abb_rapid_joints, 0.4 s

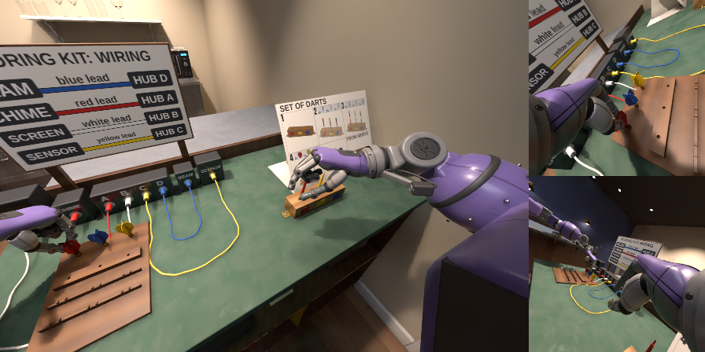R joints 2 66 32 125 128 -49 -42, 394 -220 170, 20 60 -77, 53 60 60, 10, tips 15 29 124, 15 65 125, 7 44 74, -10 40 66. L joints 115 68 -96 94 104 -42 -24, 560 287 58, 6 -5 -100, -75 66 -8, 0, tips 15 -37 124, 16 -55 125, 6 -44 73, -10 -40 65. Torso joints 416. Base. Head -24 38. Camera 170 -35 429, 72 -32 -62, -41 -91 0
T_ROB_R: MoveAbsJ [2.2,66.0,31.5,125.2,128.0,-49.2,-41.6], vmax, fine, tool0;
T_ROB_R: g_MoveTo 9.6;
T_ROB_R: Set_thumb [14.9,29.5,124.3];
T_ROB_R: Set_index [15.0,64.6,125.3];
T_ROB_R: Set_middle [6.7,43.5,74.4];
T_ROB_R: Set_ring [-9.8,40.2,66.0];
T_ROB_L: MoveAbsJ [114.7,68.4,-96.5,93.6,104.1,-41.5,-23.9], vmax, fine, tool0;
T_ROB_L: g_MoveTo 0.0;
T_ROB_L: Set_thumb [14.8,-36.5,124.2];
T_ROB_L: Set_index [16.3,-54.6,125.1];
T_ROB_L: Set_middle [6.3,-43.6,73.2];
T_ROB_L: Set_ring [-9.8,-40.4,65.1];
Set_torso [415.8];
Set_base [0.0,0.0,0.0];
Set_head [-24.3,38.1];

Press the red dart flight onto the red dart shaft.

T_ROB_R: g_MoveTo 9.9;
T_ROB_R: Set_thumb [14.8,28.7,124.2];
T_ROB_R: Set_index [15.3,65.2,125.1];
T_ROB_R: Set_middle [6.7,43.6,74.6];
T_ROB_R: Set_ring [-9.8,40.2,66.4];
T_ROB_L: Set_thumb [16.8,-56.0,116.1];
T_ROB_L: Set_index [19.2,-37.1,117.4];
T_ROB_L: Set_middle [6.3,-43.6,69.0];
T_ROB_L: Set_ring [-9.8,-40.3,61.0];
Set_base [0.0,-0.2,0.0];
Set_head [-24.2,38.1];
